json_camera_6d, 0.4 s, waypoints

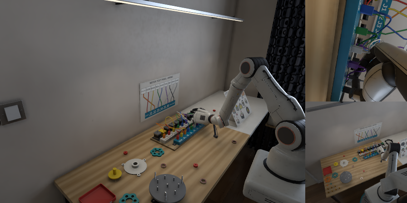R 380 148 1484, 24 9 97, -95 -17 25, 0, tips 23 51 155, 26 79 158, 10 64 89, -14 61 79, -31 59 72. Base. Camera 717, 1 -94 -35
{"arm": {"position": [0.380, 0.148, 1.484], "rotation": [-0.190, 0.981, -0.048, -0.953, -0.173, 0.251], "gripper": 0.000, "thumb": [0.023, 0.051, 0.155], "index": [0.026, 0.079, 0.158], "middle": [0.010, 0.064, 0.089], "ring": [-0.014, 0.061, 0.079], "little": [-0.031, 0.059, 0.072]}, "base": [0.000, 0.000, 0.000]}

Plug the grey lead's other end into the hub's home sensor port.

{"arm": {"position": [0.382, 0.154, 1.485], "rotation": [-0.183, 0.982, -0.046, -0.954, -0.166, 0.249], "gripper": 0.000, "thumb": [0.026, 0.065, 0.148], "index": [0.029, 0.066, 0.150], "middle": [0.010, 0.064, 0.089], "ring": [-0.015, 0.060, 0.079], "little": [-0.031, 0.059, 0.072]}, "base": [0.000, 0.000, 0.000]}
